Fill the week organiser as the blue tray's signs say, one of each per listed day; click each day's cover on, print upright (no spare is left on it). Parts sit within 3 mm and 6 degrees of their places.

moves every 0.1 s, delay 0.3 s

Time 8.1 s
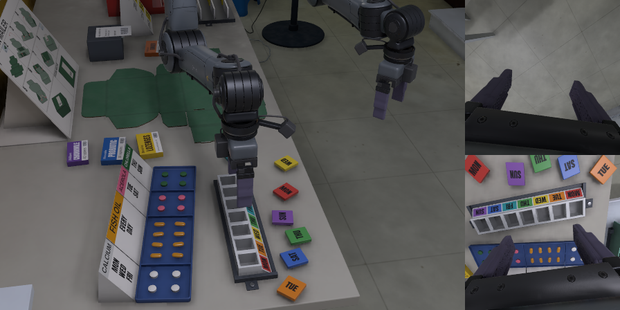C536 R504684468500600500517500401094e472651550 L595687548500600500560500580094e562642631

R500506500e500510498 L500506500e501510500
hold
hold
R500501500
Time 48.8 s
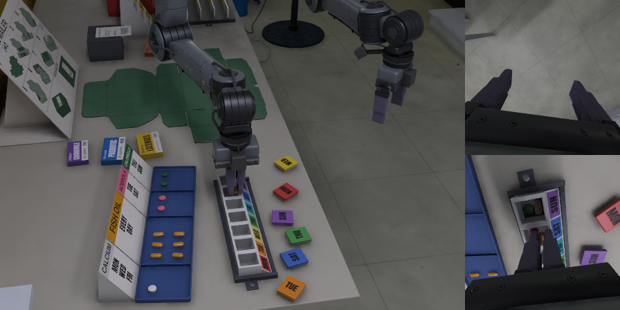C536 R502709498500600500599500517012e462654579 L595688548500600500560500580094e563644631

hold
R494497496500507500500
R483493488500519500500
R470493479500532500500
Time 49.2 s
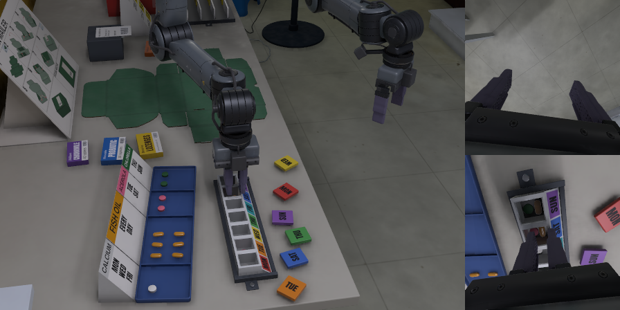C536 R502709498500600500599500515019e462654579 L595688548500600500560500580094e563644631

R460496471500542500500
R455499468500548500500
R453500467500550500500
R453501467500550500500
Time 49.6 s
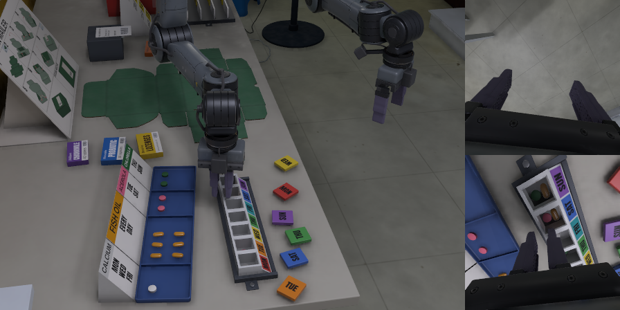C536 R490707490500600500596500472019e463654575 L595688548500600500560500580094e563644631

R453502467500549501500
R460507472500543501500
R472516481500534500500
R486521491500522500500
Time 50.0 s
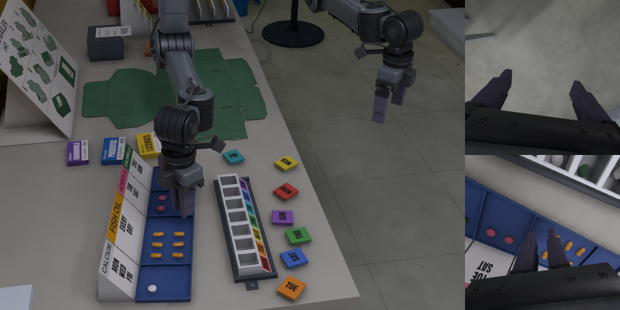C536 R469707476500600500549500413019e465654562 L595688548500600500560500580094e563644631

R496519498
R500512500
R501505500
hold
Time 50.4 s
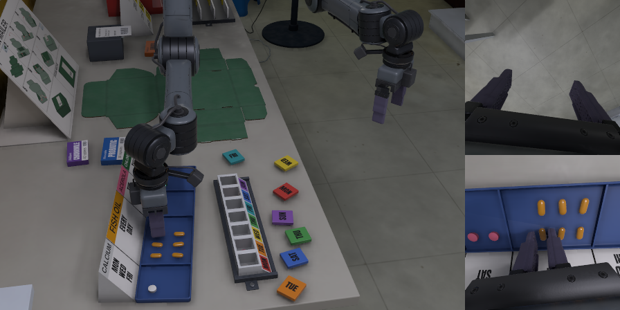C536 R461715470501600501516500401019e470653555 L595688548500600500560500580094e563644631

R500500500
hold
R500500500500500500490
hold
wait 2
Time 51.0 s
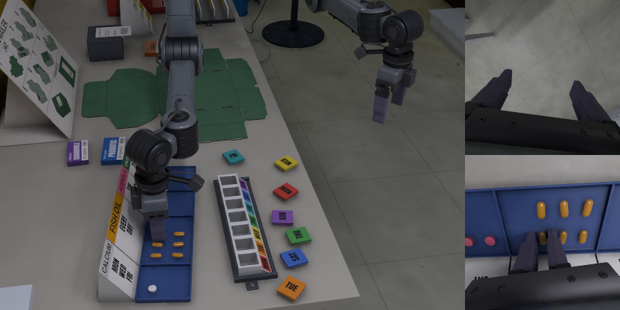C536 R461716470500600500516500401019e471653555 L595688548500600500560500580094e563644631

R500494501500497501500
R502482502500491501500
R511477507500480500500
R524480515500468499500
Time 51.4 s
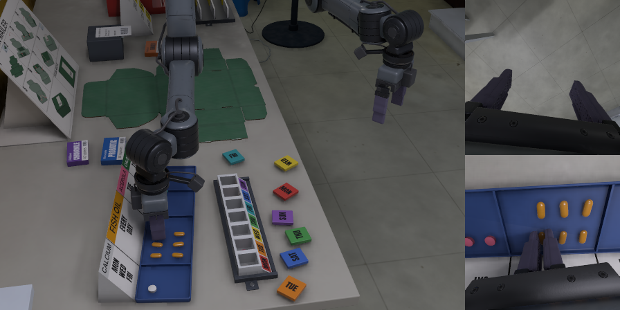C536 R461716470500600500517500401011e470653555 L595688548500600500560500580094e563644631

R536488521500460499500
R542496523500457500500
R544500521500456500500
R544500519500456500500
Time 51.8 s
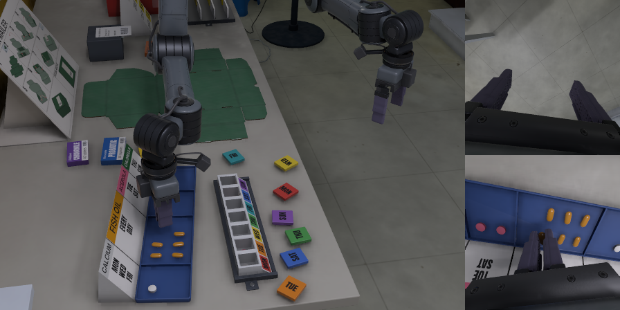C536 R469707475500600500552500414011e464654563 L595688548500600500560500580094e563644631

R545500517501457500500
R546501515501457499500
R539503511500463499500
R527507507500475499500
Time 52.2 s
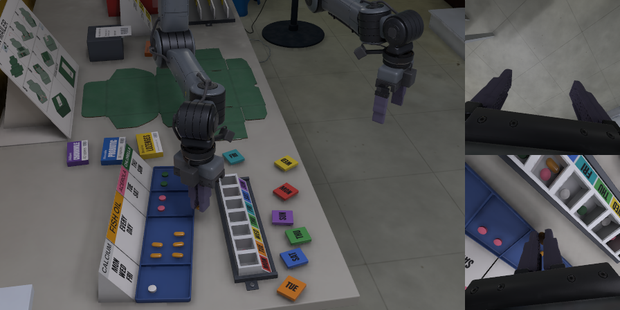C536 R488706484499600500594500466011e465654570 L595688548500600500560500580094e563644631

R514507504500486500500
R505504501500494500500
hold
hold
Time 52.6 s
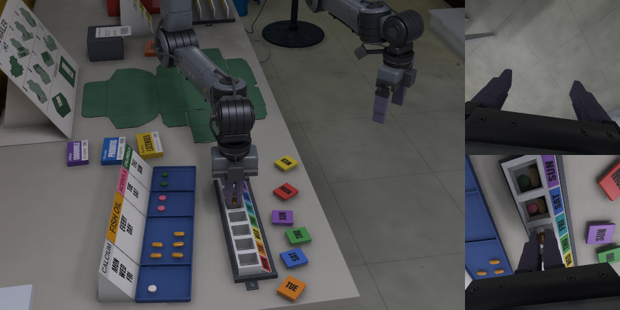C536 R503708488500600500599500514011e467655571 L595688548500600500560500580094e563644631

hold
R500499500500501500509
hold
R500500500500500500500
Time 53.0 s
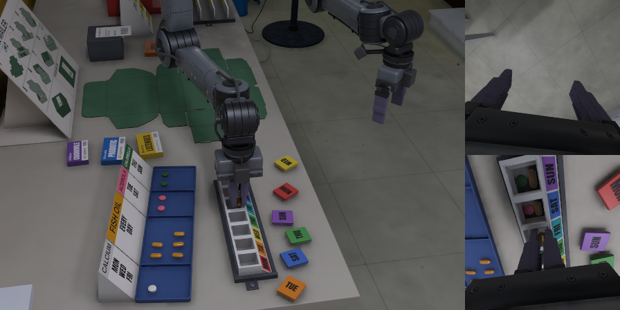C536 R504709488500600500599500517011e467655571 L595688548500600500560500580094e563644631

hold
hold
hold
R496498497500507500500
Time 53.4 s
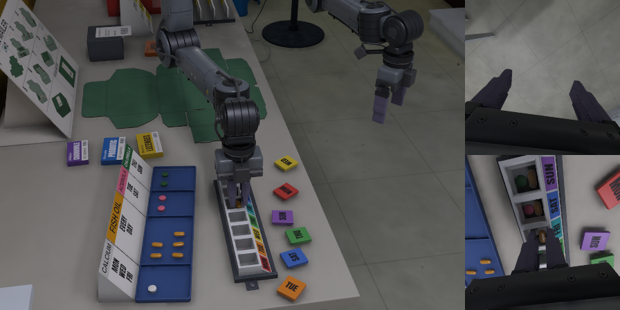C536 R504709488500600500599500516020e467655571 L595688548500600500560500580094e563644631

R488494493500519500500
R480492488500530500500
R474495485500538500500
R471499484500542500500
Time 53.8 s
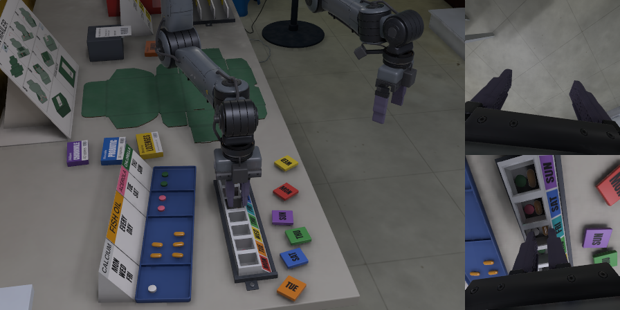C536 R501708487500600500600500503020e467655570 L595688549500600500560500580094e563644631

R470500483500542500500
R471500483500542500500
R471500483500543500500e496498481
R471502483500543501500
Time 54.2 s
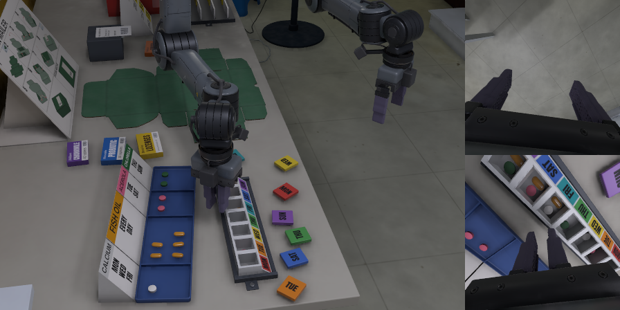C536 R489707480500600500583500445020e466654565 L595688548500600500560500580094e563644631

R471505483500543501500
R477511487500537500500
R486517493500528500500
R494519497500517501500
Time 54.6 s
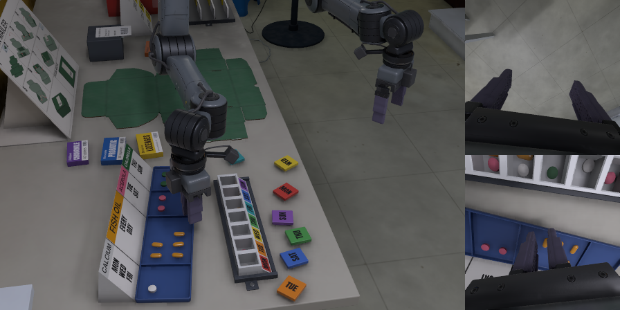C536 R476708472500600500531500405020e466653557 L595688548500600500560500580094e563644631

R498516499
R500510500500501500500
hold
hold
